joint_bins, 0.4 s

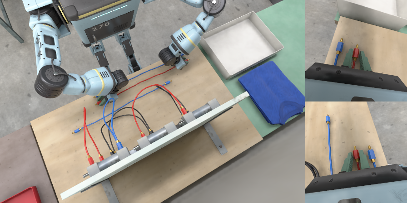R joints 121 16 -132 112 -94 93 4, 385 -227 866, 1 -68 -74, -100 0 -1, 21. L joints 118 36 -129 119 -107 99 -4, 381 322 866, 0 68 -73, 100 1 0, 21. Torso joints 446. Base. Camera 783 -145 1853, -26 17 -95, 47 88 3

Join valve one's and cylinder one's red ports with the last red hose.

129 129 129 129 129 128 127 1 129 128 129 128 130 129 126 0 128 128 128 128
